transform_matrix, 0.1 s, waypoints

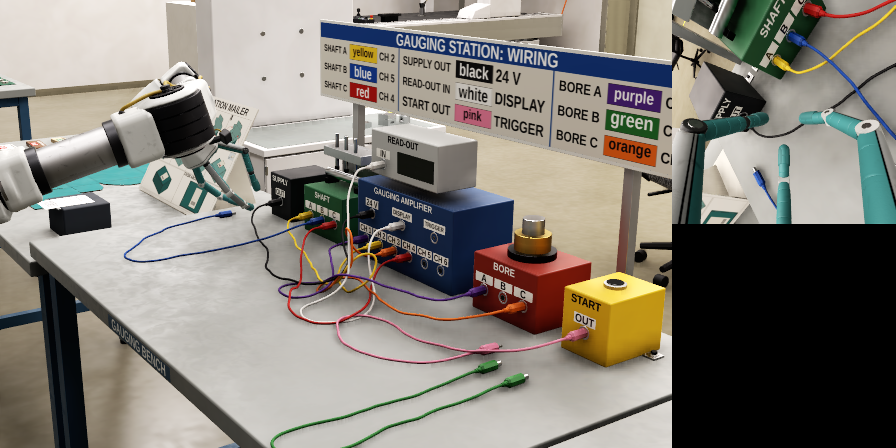R 696 145 930, 66 16 -73, -71 -18 -68, 44, tips 0 -28 199, 25 14 199, -24 14 199. Base. Camera 98 -1719 1447, 38 88 -28, 92 -40 -1
matrix: 0.238 -0.711 0.662 0.696 -0.971 -0.180 0.156 0.145 0.008 -0.680 -0.733 0.930; gripper: 0.044; thumb: 0.000 -0.028 0.199; index: 0.025 0.014 0.199; middle: -0.024 0.014 0.199
base: 0.000 0.000 0.000

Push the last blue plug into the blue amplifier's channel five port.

matrix: 0.274 -0.751 0.601 0.665 -0.962 -0.216 0.168 0.238 0.004 -0.624 -0.781 0.920; index: 0.024 0.014 0.199
